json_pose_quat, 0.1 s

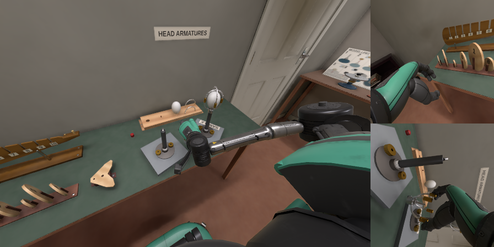R 438 -259 127, 35 -63 -69, 93 31 19, 80, tips 14 -1 125, 24 98 125, 6 90 126, -10 42 56, -22 42 51. L 280 577 102, 40 -3 -92, -67 -69 -27, 35, tips 15 -22 124, 24 -72 125, 6 -72 126, -10 -40 66, -22 -39 60. Base. Head -27 38. Camera 127 -39 548, 62 -36 -69, -45 -89 5
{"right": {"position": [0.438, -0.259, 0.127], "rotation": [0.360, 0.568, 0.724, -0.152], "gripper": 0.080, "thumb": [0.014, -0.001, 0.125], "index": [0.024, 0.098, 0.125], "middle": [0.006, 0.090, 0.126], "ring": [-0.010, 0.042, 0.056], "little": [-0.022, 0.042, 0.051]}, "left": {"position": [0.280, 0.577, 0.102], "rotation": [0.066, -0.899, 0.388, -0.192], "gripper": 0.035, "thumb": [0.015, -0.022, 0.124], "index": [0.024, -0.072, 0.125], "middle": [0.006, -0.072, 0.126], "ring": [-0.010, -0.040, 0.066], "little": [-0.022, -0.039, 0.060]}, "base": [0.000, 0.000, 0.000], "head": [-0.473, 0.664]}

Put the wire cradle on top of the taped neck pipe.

{"right": {"position": [0.438, -0.259, 0.131], "rotation": [0.388, 0.501, 0.744, -0.209], "gripper": 0.065, "thumb": [0.016, 0.009, 0.127], "index": [0.023, 0.089, 0.126], "middle": [0.006, 0.091, 0.126], "ring": [-0.010, 0.041, 0.057], "little": [-0.021, 0.042, 0.051]}, "left": {"little": [-0.021, -0.039, 0.059]}}
